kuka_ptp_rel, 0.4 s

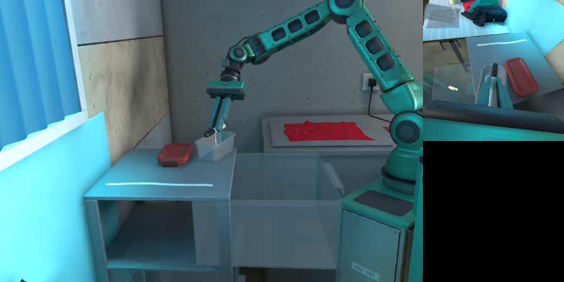R joints 2 30 35 98 -35 46 -57, 706 377 311, -25 60 -76, 92 39 0, 16. Camera -193 1096 626, 75 -59 -30, -63 -78 -5

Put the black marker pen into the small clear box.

PTP_REL {A1 -0.56, A2 1.60, A3 -0.41, A4 0.99, A5 1.80, A6 -1.34, A7 -2.91}
GRIP(0.0)
